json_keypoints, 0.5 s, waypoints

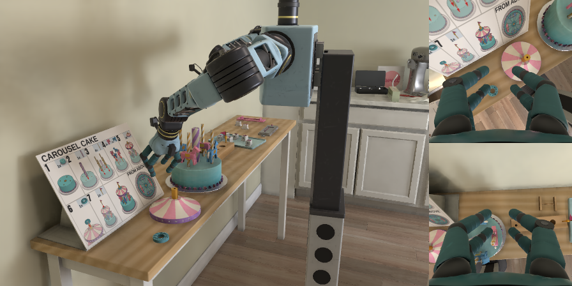R 439 -217 1170, 54 -11 -83, -18 -98 2, 27, tips 19 -22 131, 19 21 131, -19 22 131, -19 -22 131. L 389 258 1065, 37 -30 -88, -63 -78 0, 36, tips 19 26 131, 19 -26 131, -19 -26 131, -19 26 131. Base. Camera -85 1294 1483, 27 -92 -29, -96 -28 0
{"right": {"points": [373.8, -203.7, 1269.7, 443.1, -194.1, 1169.4, 434.8, -240.5, 1170.4], "thumb": [18.6, -21.8, 130.8], "index": [18.6, 21.5, 131.3], "middle": [-18.6, 22.0, 131.0], "ring": [-18.6, -22.1, 130.9]}, "left": {"points": [343.7, 294.7, 1170.2, 371.0, 236.6, 1065.0, 406.1, 280.3, 1064.9], "thumb": [18.6, 26.1, 131.0], "index": [18.6, -26.2, 130.7], "middle": [-18.6, -25.9, 131.1], "ring": [-18.6, 26.0, 131.0]}, "base": [0.0, 0.0, 0.000]}

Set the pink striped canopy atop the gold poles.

{"right": {"points": [358.2, -384.2, 1294.3, 423.8, -376.2, 1191.4, 412.6, -421.7, 1191.4], "index": [18.6, 21.2, 131.2], "ring": [-18.6, -21.9, 130.9]}, "left": {"points": [369.9, 195.8, 1097.2, 362.8, 132.9, 991.5, 415.7, 152.3, 991.4], "thumb": [18.7, 26.2, 131.0], "index": [18.6, -26.4, 130.7], "middle": [-18.6, -26.1, 131.1], "ring": [-18.6, 25.5, 131.2]}}
